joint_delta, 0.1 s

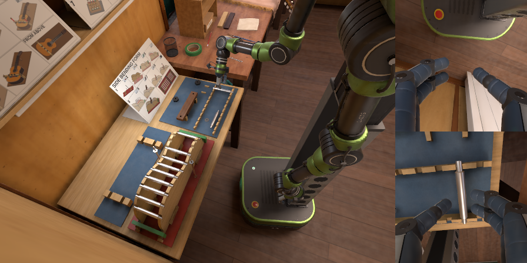R joints 38 0 78 37 -94 66, 389 -379 876, 0 0 -100, -30 -95 0, 26, tips 0 -22 146, 12 21 146, -12 21 147. L joints -3 -17 40 2 -63 1, 34 220 661, 0 0 -100, -100 0 0, 34, tips 0 26 146, 12 -25 147, -12 -25 147. Torso joints 841. Base. Camera 336 603 1846, 14 -55 -83, -99 -9 -10

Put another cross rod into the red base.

R498520419501552467501t500500501i500500500m500500500 L500500500500500500501t500500500i500500500m500500500 B500500500
